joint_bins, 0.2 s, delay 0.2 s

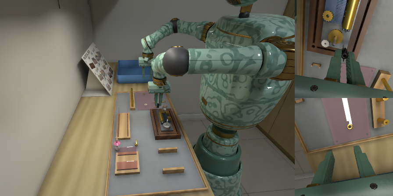R joints 102 70 -110 119 110 -90 -14, 398 -334 137, 0 0 -100, 100 0 0, 37. L joints 96 -5 -112 91 112 -81 29, 367 -81 85, 0 0 -100, 100 -1 0, 11. Torso joints 340. Base. Camera 528 704 570, -11 -86 -49, -99 11 3

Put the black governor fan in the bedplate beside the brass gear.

128 128 128 128 128 128 128 85 126 128 127 128 126 129 128 0 128 128 128 128
